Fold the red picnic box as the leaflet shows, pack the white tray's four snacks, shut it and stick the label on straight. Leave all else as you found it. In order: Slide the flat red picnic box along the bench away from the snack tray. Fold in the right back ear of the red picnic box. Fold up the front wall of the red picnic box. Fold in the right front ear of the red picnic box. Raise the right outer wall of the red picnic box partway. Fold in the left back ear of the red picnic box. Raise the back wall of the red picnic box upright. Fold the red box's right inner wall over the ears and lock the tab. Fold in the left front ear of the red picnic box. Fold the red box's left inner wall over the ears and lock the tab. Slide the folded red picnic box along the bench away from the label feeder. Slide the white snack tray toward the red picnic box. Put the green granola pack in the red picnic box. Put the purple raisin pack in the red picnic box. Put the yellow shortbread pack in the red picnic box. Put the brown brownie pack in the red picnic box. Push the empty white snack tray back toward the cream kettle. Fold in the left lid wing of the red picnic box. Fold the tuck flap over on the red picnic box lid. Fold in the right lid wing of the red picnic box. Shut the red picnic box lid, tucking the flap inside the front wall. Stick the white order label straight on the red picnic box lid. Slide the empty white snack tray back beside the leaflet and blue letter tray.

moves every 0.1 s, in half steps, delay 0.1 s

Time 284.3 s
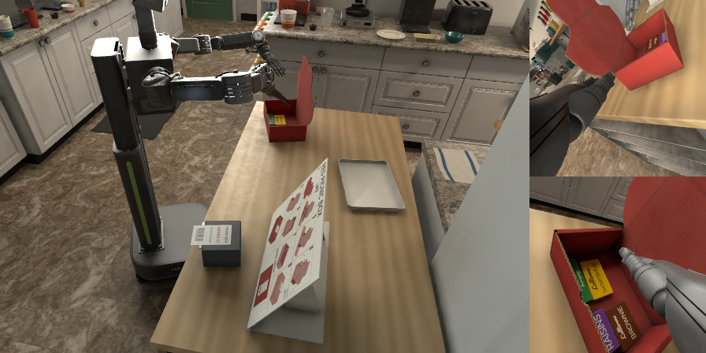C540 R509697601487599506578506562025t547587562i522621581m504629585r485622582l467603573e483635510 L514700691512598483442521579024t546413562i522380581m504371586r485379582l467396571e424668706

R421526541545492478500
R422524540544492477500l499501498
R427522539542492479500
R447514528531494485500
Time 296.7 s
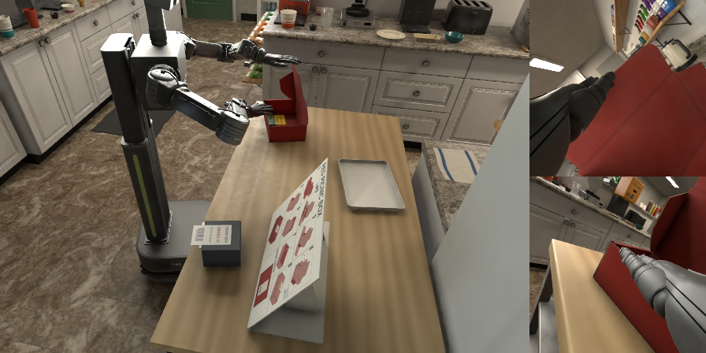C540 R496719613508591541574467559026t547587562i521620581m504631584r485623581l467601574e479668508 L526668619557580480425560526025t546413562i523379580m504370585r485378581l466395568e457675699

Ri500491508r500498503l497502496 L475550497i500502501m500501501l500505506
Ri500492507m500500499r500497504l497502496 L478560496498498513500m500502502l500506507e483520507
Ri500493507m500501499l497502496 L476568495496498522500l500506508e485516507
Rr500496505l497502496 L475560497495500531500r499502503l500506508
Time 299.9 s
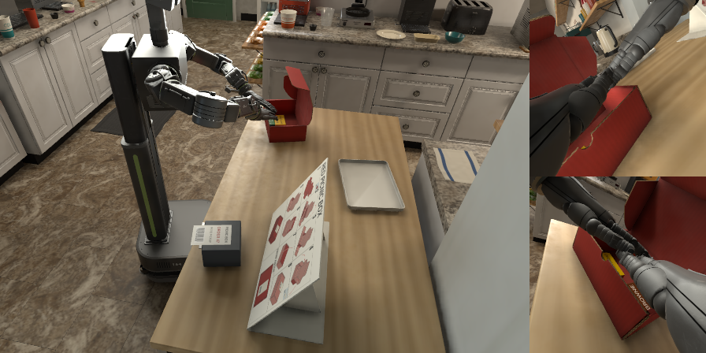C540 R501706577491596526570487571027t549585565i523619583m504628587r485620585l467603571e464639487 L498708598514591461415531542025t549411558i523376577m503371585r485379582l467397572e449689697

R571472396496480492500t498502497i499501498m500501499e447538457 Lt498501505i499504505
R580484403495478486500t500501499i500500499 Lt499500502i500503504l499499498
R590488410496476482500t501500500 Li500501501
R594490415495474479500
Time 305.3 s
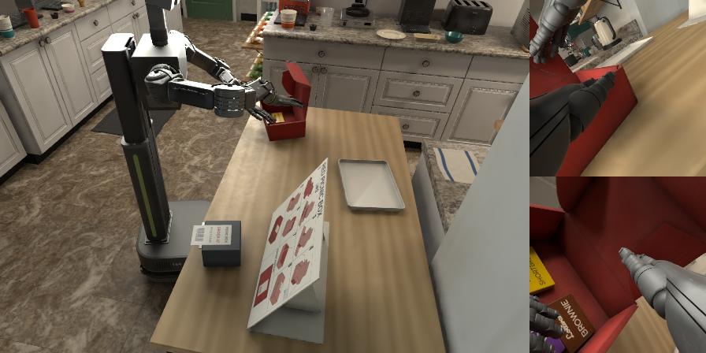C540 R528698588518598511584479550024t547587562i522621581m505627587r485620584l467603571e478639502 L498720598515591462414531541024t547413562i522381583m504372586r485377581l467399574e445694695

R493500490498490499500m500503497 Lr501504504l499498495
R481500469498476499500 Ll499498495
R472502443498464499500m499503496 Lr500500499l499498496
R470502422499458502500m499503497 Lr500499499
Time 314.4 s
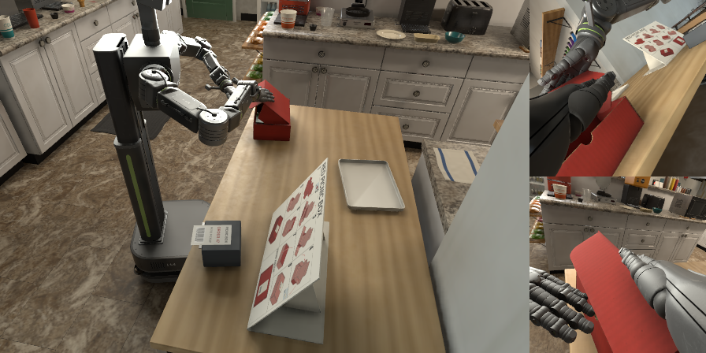C540 R495691601474585545576488564025t547587562i522621581m504629586r485622582l466604571e465658494 L474708612523583450443553562024t547413562i522379581m504374589r486379583l467399574e420676716

Rl500499501
hold
hold
R497500500 L483502507500510500500
Rl500499502 L469504515500518500500
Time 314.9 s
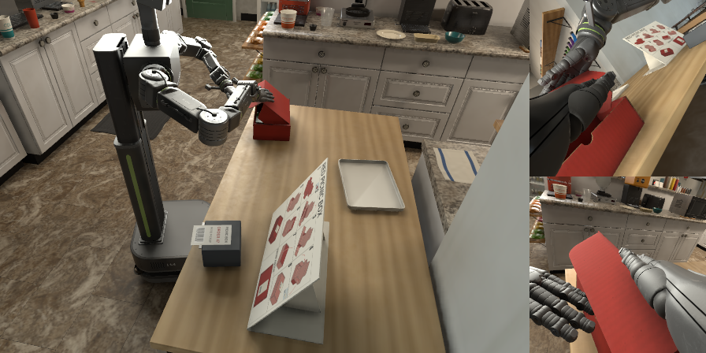C540 R495692601474585545576488564025t547587562i523621581m504629586r485622582l466604571e465658494 L473708612523583450444553563024t547413562i522379581m504374589r485378582l467398574e420676717

R493504500 L471502516500518500500
R489510502l500499501
R484514501
R484514501
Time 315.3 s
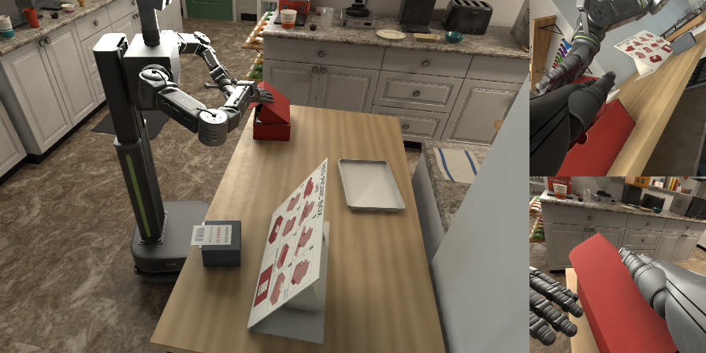C540 R494693601475585545576488564025t547587562i523620582m504629586r486622582l466603572e464659494 L470708614519583448449553567024t547413562i522379581m504374589r485378582l467398573e419670719

R488510499 Ll501500500
R493506500 Ll500500499
hold
Rl500500499 Ll499500500
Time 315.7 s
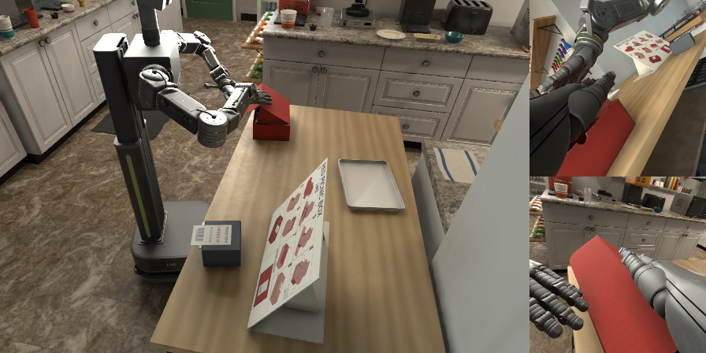C540 R493694601474585545576488565025t547587562i523620582m504629586r486622582l467602573e464660494 L470708614519583448449553567024t547413562i522379581m504374589r485378582l467399575e419670719

Rl500500499 Ll499497497
Rl500500499
Rl500500498 L507500500
Rl500500498 L523500502500502500500l500500499
Rl500501497 L538506505
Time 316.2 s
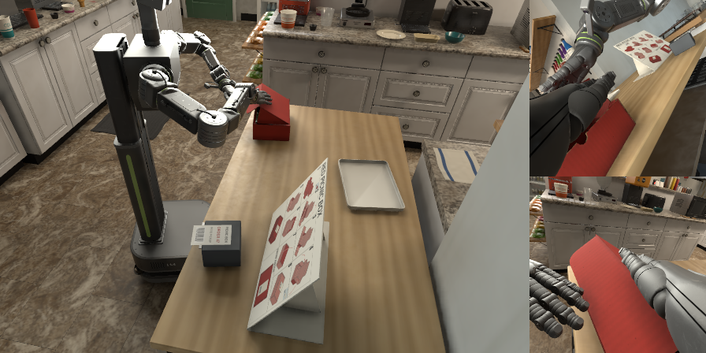C540 R493694601474585545576488565025t547587562i523620582m504629586r486622582l467602573e464660494 L470708614519583448449553567024t547413562i522379581m504373589r485378582l466397573e419670719

R497500500l499501496 L545514506
Rl499502496 L545522506
Rl499502495 L544522504
R496504499l500502496 L536518504l498498497
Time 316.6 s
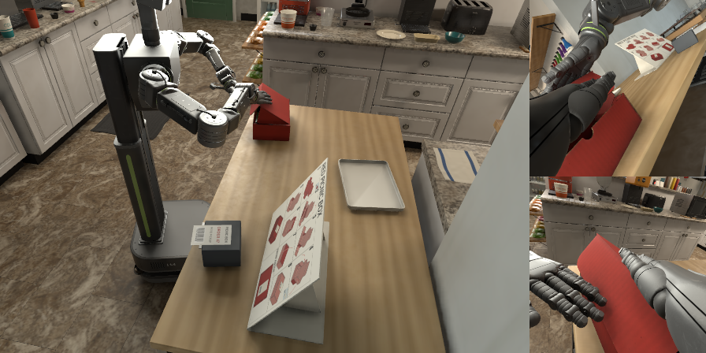C540 R493694601474585545575488565025t547587562i523620582m504629586r485622582l466604570e464660494 L477710615518583448449553568024t547413562i522379581m504373589r485378582l468399575e424668718

R492510501l500499501 L523512502
R487516501l501499503 Ll497498496
R484520501r499498501l500498504 Lm500500499l497497496
R484518501r499498502 Ll497497495
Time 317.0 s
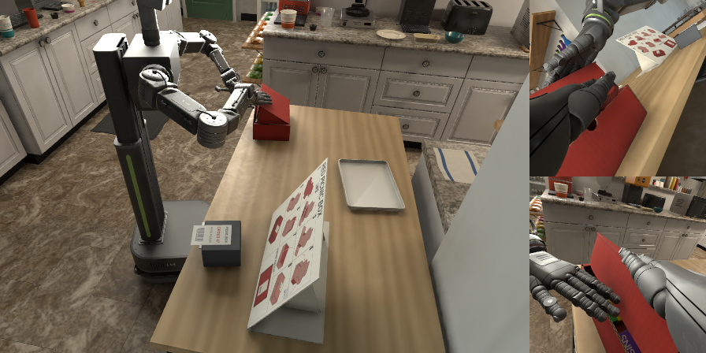C540 R492695601475585546576488564025t547587562i523620582m504629585r486623580l466605568e464661494 L482713615518583448449553568024t547413562i522379581m504373589r485378582l468399575e428668716

R489514502l500499502 Lm500500499l497497495
Rm499499501 L498498499m500496495l497497494
Rl501498503 Ll497497494
Rr499497504l501497505 Lm500496495l497497493
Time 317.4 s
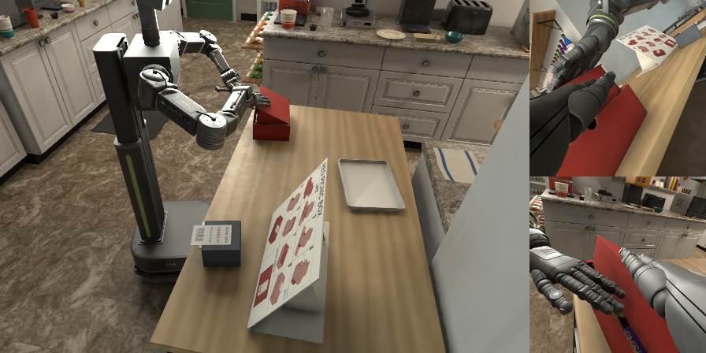C540 R491697601475585546576488564025t547587562i523620582m504629585r485624579l466606568e463662494 L482713615518583448449553568023t547413562i522379581m504375591r485378582l468398574e428668716

Rr500496504l501496505 Ll496497492
Rr500496504l501496505 Ll496497492
Rr500497504l501496505 Ll496495491
Rr500497503 Ll497497496
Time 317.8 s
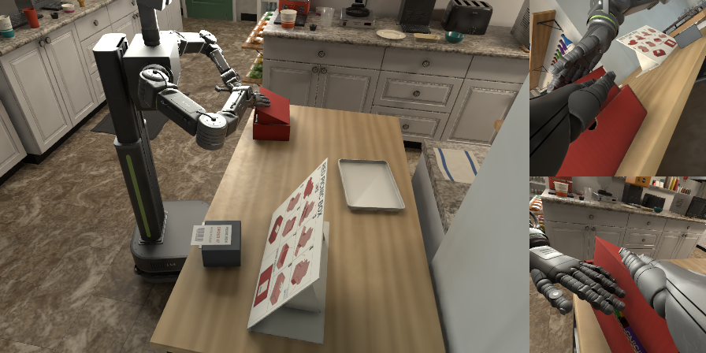C540 R491697601475585546576488564025t547587562i523620582m503628586r485621582l466604571e463662494 L482713615518583448449553568024t547413562i522379581m504374589r485378582l467396568e428668716

Rm501501500r500498502 Ll497498498
R494504501 Ll497499499
R492512501 L493504500l497499499
R487520501 L488508499500498500500l497499499
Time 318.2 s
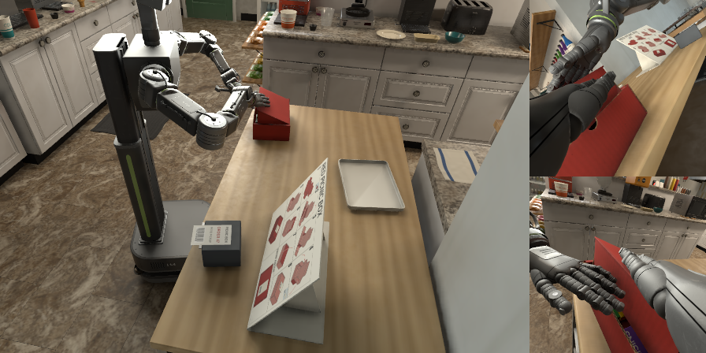C540 R491697601475585546576487564025t547587562i523620582m504629585r485621583l466603572e463662494 L482713615518583448449553568024t547413562i522379581m504374589r485378582l467396568e428668716

R487526501l501497502 L486512499l497499499
R484528501l500497502 L479510502502496501500l497499499
R486534502l500497502 L459504512503496502500l497498499
R486540502l500498501 L446494527505494506500l497498499
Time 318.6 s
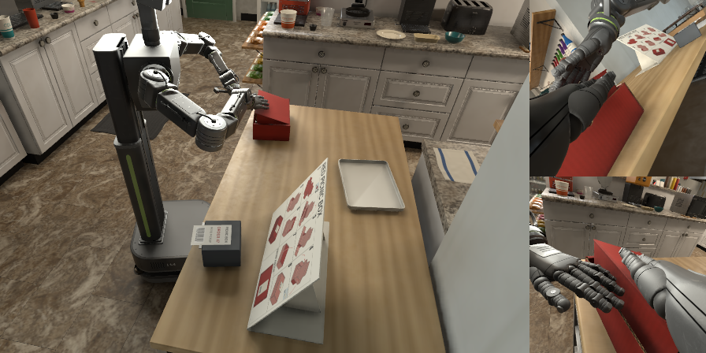C540 R489701601475586546576488564025t547587562i523620582m504629586r485621583l467603572e463664493 L480715616519583448449553567024t547413562i522379581m504374589r485378582l466397570e425671716

R489542502r500501499l500499500 L451478551513490517500
R490540500502500501500l500500498 L466466571520486527500l502502503
R493540500r500502498l500501497 L483458584525482533500l503501502
R496540499l498500498 L494456590527482537500
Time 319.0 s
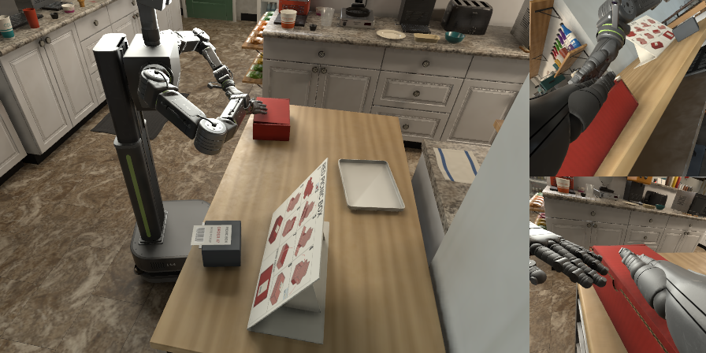C540 R488707601476585546575487564025t547587562i523620582m504629586r486621582l469604571e461668493 L472711625513589456439542567024t547413562i522379581m504374589r485378582l464395570e416660722

R497534500l497499499 L505454592527484537500l501501501
R499522502l496498500 L516454593527490534500
R499492504m499497503l494499500 L545458587527504524500
R500462503m499497503l493497501 L575462574523520512500
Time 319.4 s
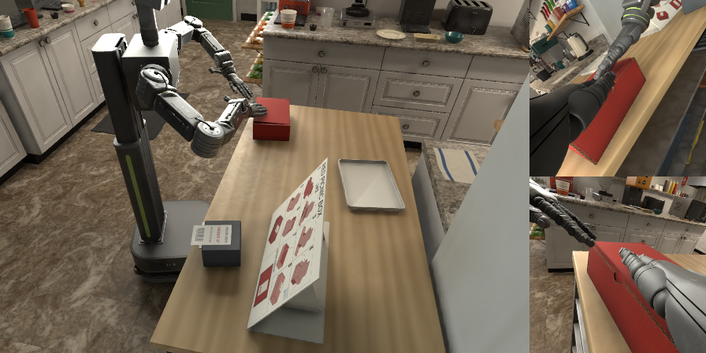C540 R488710601479586547575484564025t547587562i523620582m505630585r489626577l472608565e460670493 L472705639500595470428521566024t547413562i522379581m504374589r485378582l466397571e411652724

R503436500497500508500m499498502r496496505l493497502e514454498 L596468555516536499500
R507424487496504502500m500501498r497496505l495497502e507450490 L602474540510544490500
R517428463494512488500r499499501l500498503 L602478530508546486500
R529444440489522477500r501500500l502499504 L602480527507546483500e589498466
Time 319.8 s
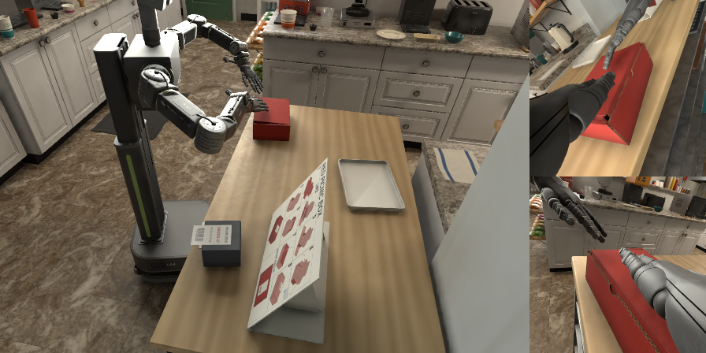C540 R489700601477586546576487563024t547587562i523620582m504628587r484621583l464604567e461663492 L488700651494598481442511580024t547413562i522379581m504374589r485378582l466397571e422650721

R542460422488528469500l503499503 L604482526507546483500e592502458
R549472415487530466500l502499503 L606484527507546483500e591502453
R553476413486530465500 L606486527507546483500e595506443
R552478414486530465500 L597488526506542485500e591502440
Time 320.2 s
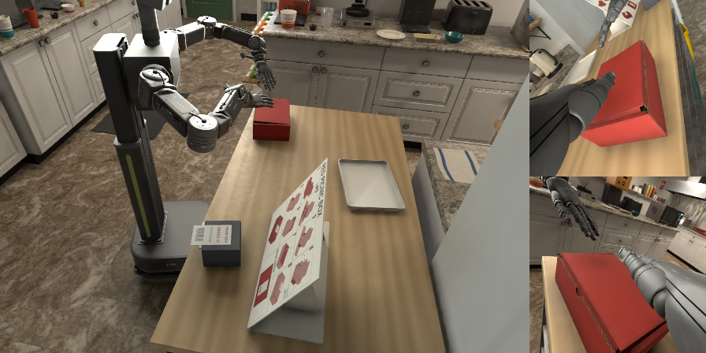C540 R497694588499591542582477552025t547587562i523620582m504628586r485621582l467604571e454659484 L506697656498599486466512593024t547413562i522379581m504374589r485378582l466397571e437650714

R552478414486532465500 L566490518504528488500e563504454
R551478416487532463500 L533494509503514492500
R549478415487532463500l500500499
R548478416485530462500
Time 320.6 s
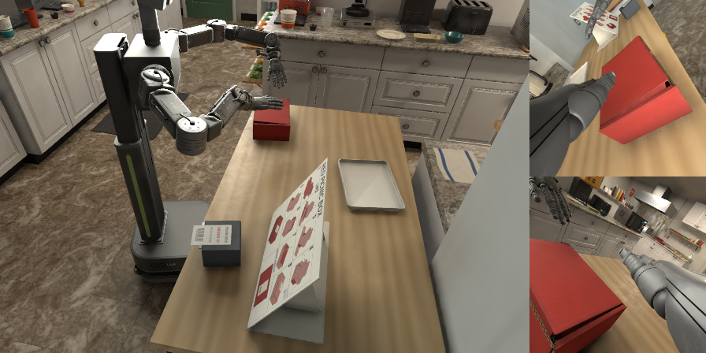C540 R507690573525591532585463539025t547587562i523620582m504628585r485621582l467603572e447658479 L518696659502599488482512598024t547413562i522379581m504374589r485378582l466397571e445651709

R550480418484530464500
R548482424485528467500
R534486446490520476500
Rl500500501
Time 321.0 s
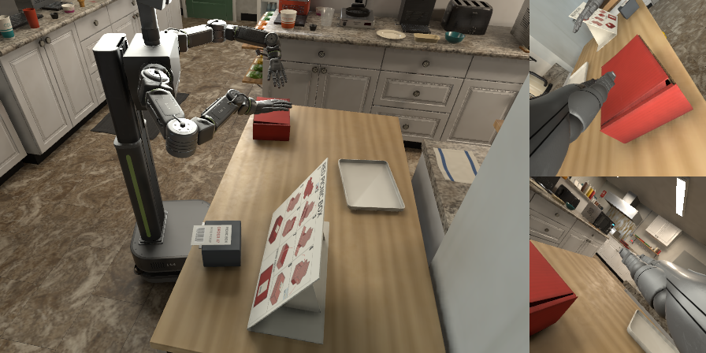C540 R516687559547586519581449529025t547587562i523620582m504628585r485621582l467603571e442658476 L518696659502599488482512598024t547413562i522379581m504373589r485378582l466397571e445651709

hold
hold
hold
R485514497494488501500l500500499 L486510509497498493500m500498497
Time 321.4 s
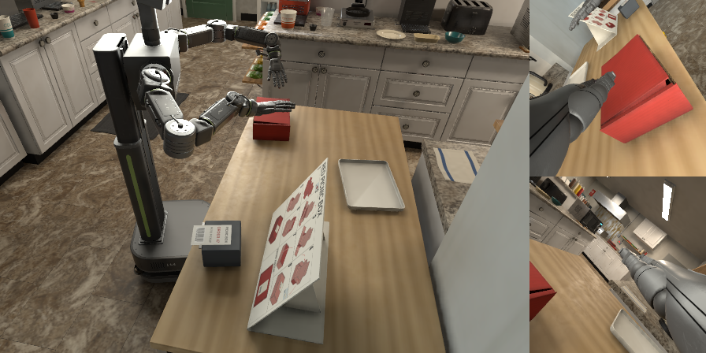C540 R518686557551585517580447527025t547587562i523620582m504628585r485621582l467603572e441658476 L518696659502599489482512598024t547413562i522379581m504373589r485378582l466397571e445651709

R473530493489476502500 L472522519496494485500
R463540490484464501500l500500499 L461532526492492480500
R457542491482460501500 L454534529492490477500
R457544491482460501500 L456534530492490477500
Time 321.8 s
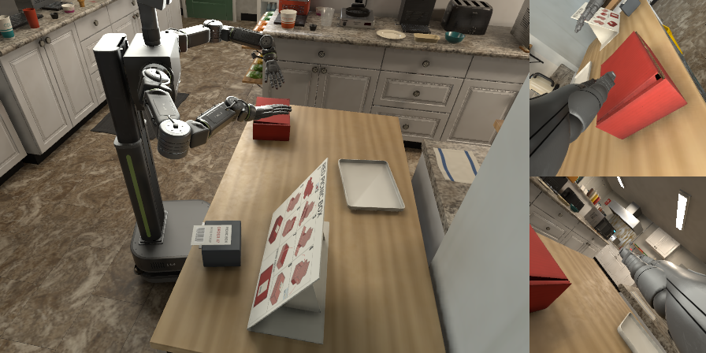C540 R513692556547586518575450544025t547587562i523620582m504628585r485621582l467603571e436656473 L513700662512598486480517597024t547413562i522379581m504374589r485378582l466397571e436653715

R460546491482460501500 L457536528492490477500
R461546489483460503500l500500501 L460536528492492477500
R461544489483460503500 L460538525492492477500
R460542491483460503500 L460540525491492479500
